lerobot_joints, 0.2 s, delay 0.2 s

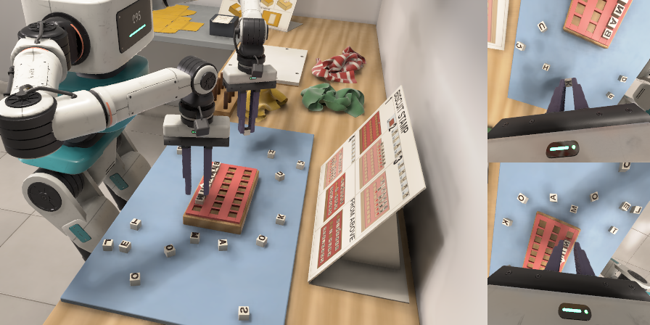R joints 87 66 -85 121 -90 93 131, 384 -286 85, 0 -1 -100, -97 -23 0, 27. L joints 103 12 -104 91 -77 79 15, 437 2 91, 0 0 -100, -88 -48 0, 17. Torso joints 293. Base. Camera 602 -1035 664, -13 83 -55, 98 19 5
{"right_j1.pos": 86.8, "right_j2.pos": 66.2, "right_j3.pos": -85.0, "right_j4.pos": 120.7, "right_j5.pos": -90.3, "right_j6.pos": 92.7, "right_j7.pos": 131.1, "right_grip.pos": 21, "left_j1.pos": 103.2, "left_j2.pos": 11.6, "left_j3.pos": -103.9, "left_j4.pos": 90.9, "left_j5.pos": -76.8, "left_j6.pos": 79.0, "left_j7.pos": 15.1, "left_grip.pos": 13, "t1.pos": 293.2, "forward.pos": 0.0, "left.pos": 0.0, "turn_left.pos": 0.0}

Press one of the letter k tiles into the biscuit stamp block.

{"right_j1.pos": 88.3, "right_j2.pos": 69.5, "right_j3.pos": -86.8, "right_j4.pos": 122.8, "right_j5.pos": -89.7, "right_j6.pos": 91.7, "right_j7.pos": 94.5, "right_grip.pos": 21, "left_j1.pos": 105.8, "left_j2.pos": 5.0, "left_j3.pos": -106.3, "left_j4.pos": 86.2, "left_j5.pos": -72.9, "left_j6.pos": 76.5, "left_j7.pos": 53.9, "left_grip.pos": 0, "t1.pos": 292.2, "forward.pos": 0.1, "left.pos": 0.1, "turn_left.pos": 0.0}
